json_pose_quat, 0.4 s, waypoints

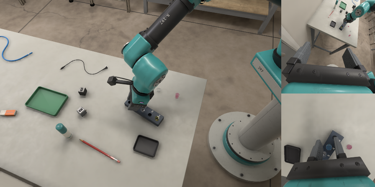R 786 -80 898, 36 -6 -93, -17 -99 0, 34. L 428 322 1135, 77 -38 -52, -36 -92 13, 94. Camera 808 281 1521, -8 -53 -84, -97 23 -5
{"right": {"position": [0.786, -0.080, 0.898], "rotation": [0.015, 0.979, -0.083, 0.186], "gripper": 0.034}, "left": {"position": [0.428, 0.322, 1.135], "rotation": [0.147, 0.863, -0.131, 0.466], "gripper": 0.094}}

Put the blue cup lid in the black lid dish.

{"right": {"position": [0.786, -0.081, 0.895], "rotation": [0.015, 0.979, -0.084, 0.187], "gripper": 0.013}}
